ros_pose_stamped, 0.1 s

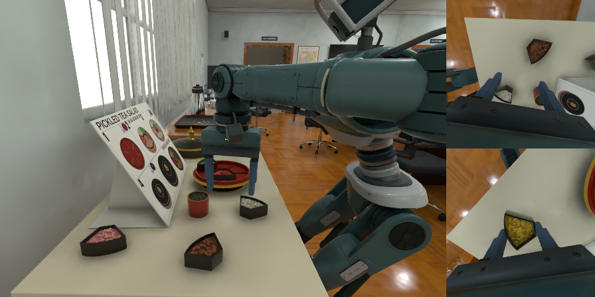R 398 -216 88, 0 0 -100, 27 96 0, 57. L 342 349 142, -1 0 -100, 100 1 -1, 76. Base. Camera 267 783 359, 20 -94 -29, -98 -21 1
right_pose: {position: {x: 0.3980, y: -0.2156, z: 0.0884}, orientation: {x: 0.136, y: 0.991, z: 0.002, w: 0.001}}
right_gripper: {position: 0.0574}
left_pose: {position: {x: 0.3419, y: 0.3494, z: 0.1421}, orientation: {x: -0.705, y: -0.709, z: 0.002, w: 0.003}}
left_gripper: {position: 0.0763}
base: {forward: 0.0000, left: 0.0000, turn_left: 0.000}

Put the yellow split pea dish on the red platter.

right_pose: {position: {x: 0.3906, y: -0.1544, z: 0.1024}, orientation: {x: 0.323, y: 0.946, z: 0.003, w: -0.003}}
right_gripper: {position: 0.0476}
left_pose: {position: {x: 0.3419, y: 0.3495, z: 0.1422}, orientation: {x: -0.705, y: -0.709, z: 0.002, w: 0.002}}
base: {forward: -0.0002, left: 0.0001, turn_left: 0.000}
